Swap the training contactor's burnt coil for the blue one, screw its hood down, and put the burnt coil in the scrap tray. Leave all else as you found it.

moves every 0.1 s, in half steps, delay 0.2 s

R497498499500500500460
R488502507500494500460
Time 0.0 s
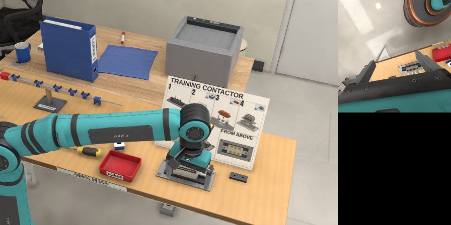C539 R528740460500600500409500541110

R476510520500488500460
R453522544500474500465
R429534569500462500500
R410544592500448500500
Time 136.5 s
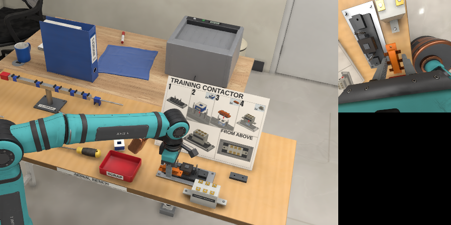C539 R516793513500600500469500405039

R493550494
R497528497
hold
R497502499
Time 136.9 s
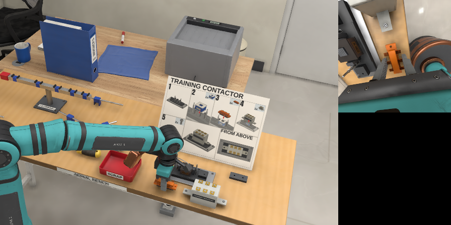C539 R514805511500600500469500405039

hold
hold
R497500499500500500514
R497500499500500500511
hold
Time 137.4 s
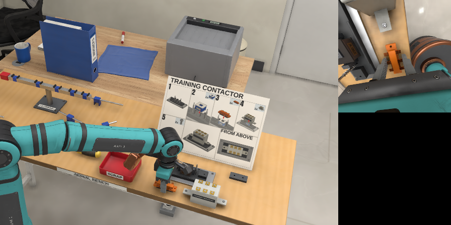C539 R514806511500600500469500405039

hold
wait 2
R497474499
R498448501
R505412507
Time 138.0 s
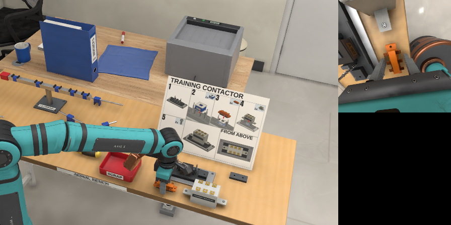C539 R514807511500600500469500405050

R515386516
R540374536
R563378557500500500512
R587404577
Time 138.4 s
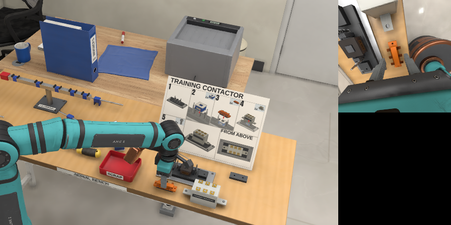C539 R515794512500600500469500405050

R596440589
R582490577
R559532556
R532548531
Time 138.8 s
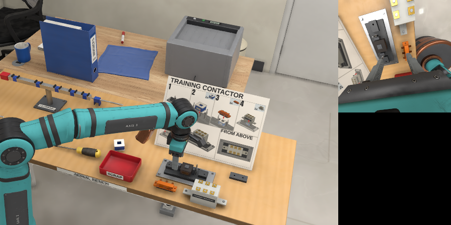C539 R528780524500600500469500405062

R514542514
R504526505
R501512502
hold
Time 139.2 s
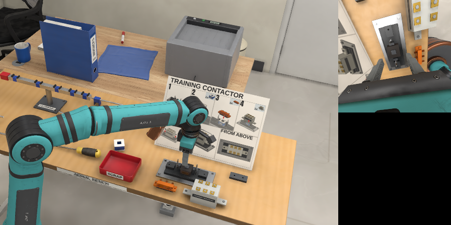C539 R534786529499600500469500405062

hold
hold
R497498499
hold
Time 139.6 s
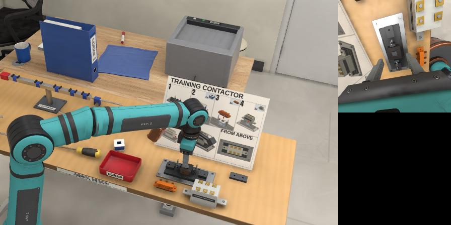C539 R534788529500600500469500405062

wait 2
R497516499
R497536499
R497558499
R497568499
R497560499
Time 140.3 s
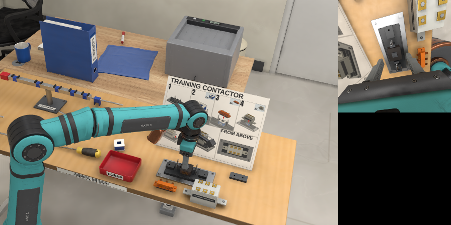C539 R534792529500600500469500405062

R497546499
R497526499
hold
hold
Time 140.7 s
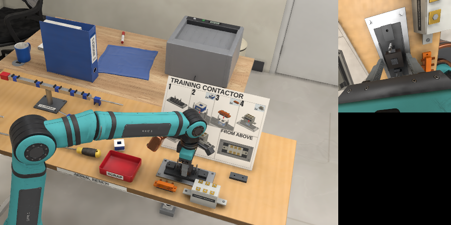C539 R534801529500600500469500405062

hold
R497498499500500500460
R497498499500500500460
R497498499500500500460
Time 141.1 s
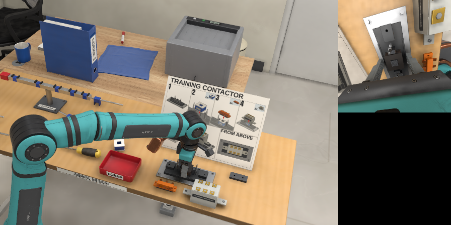C539 R534801529500600500469500405047

R497498499499500498490
R497498499499500498490
R497498499500500500490
hold
hold
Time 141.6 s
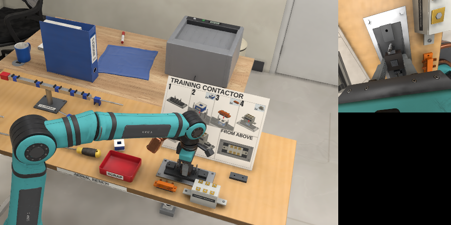C539 R534801529500600500469500405042

hold
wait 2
R497478499
R497458499
R497432499
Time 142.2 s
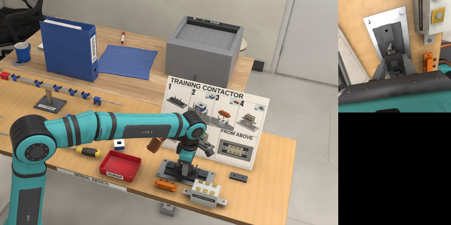C539 R534801529500600500469500405042

R494414500
R478396500
R453388501
R415400504
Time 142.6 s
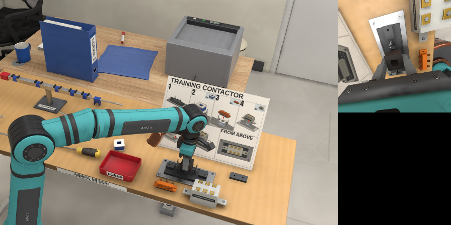C539 R534790529500600500469500405042

R377420506
R350448508
R335464508
R331476507
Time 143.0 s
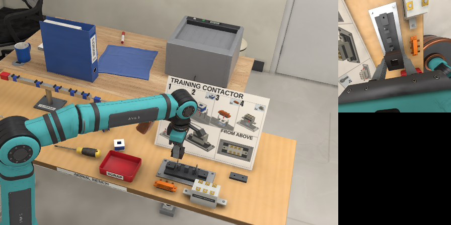C539 R518777530500600500469500405042

R328482506
R326486507
R331494507
R350520506
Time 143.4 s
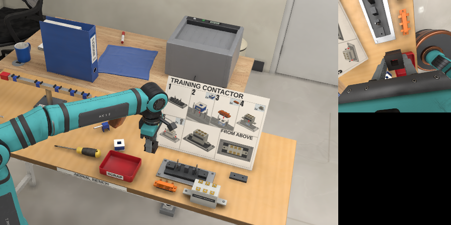C539 R492774532501600500469500405042

R375550505
R415572502
R449578501
R477566501
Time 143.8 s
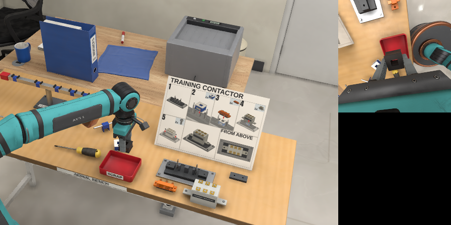C539 R471779533500600500469500405042

R491548499
R496528500
hold
hold
